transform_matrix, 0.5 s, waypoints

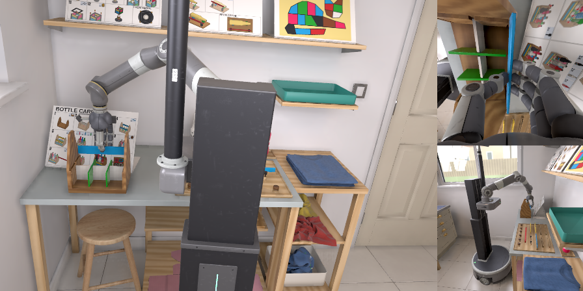R 500 543 155, 10 1 -99, 99 13 10, 0, tips 0 -13 175, 30 10 177, 0 10 178, -30 10 178. Base. Camera -971 51 814, 92 -2 -38, 1 -100 9
matrix: -0.133 0.986 0.102 0.500 0.991 0.132 0.014 0.543 0.000 0.103 -0.995 0.155; gripper: 0.000; thumb: 0.000 -0.013 0.175; index: 0.030 0.010 0.177; middle: 0.000 0.010 0.178; ring: -0.030 0.010 0.178
base: 0.000 0.000 0.000

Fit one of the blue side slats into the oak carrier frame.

matrix: -0.133 0.986 0.103 0.500 0.991 0.132 0.016 0.542 0.002 0.104 -0.995 0.105; thumb: 0.000 0.015 0.159; index: 0.030 -0.005 0.171; middle: 0.000 -0.005 0.171; ring: -0.030 -0.004 0.171
